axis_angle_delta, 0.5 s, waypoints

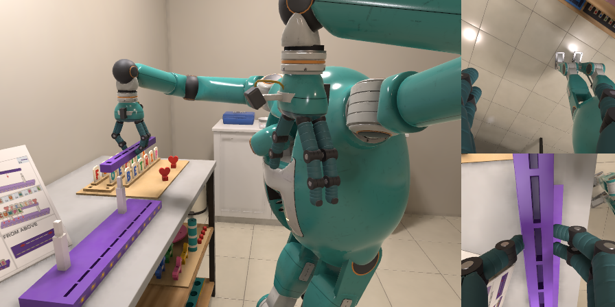R 497 -273 222, 0 0 -100, -90 43 0, 26, tips 0 -22 145, 12 21 146, -12 21 146. L 272 354 325, 0 0 -100, 0 -100 0, 126, tips 0 75 145, 12 -74 147, -12 -74 147. Base. Camera 505 760 488, -29 -92 -27, -95 31 0

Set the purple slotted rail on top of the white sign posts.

right position: 0.0 0.0 0.0; rotation: 0.87 0.02 0.50 0.2; gripper: 1.1; thumb: 0.0 2.4 -1.1; index: 0.0 -1.8 -0.7; middle: 0.0 -2.0 -0.8
left position: 0.0 0.0 0.0
base: 2.3 1.4 0.2
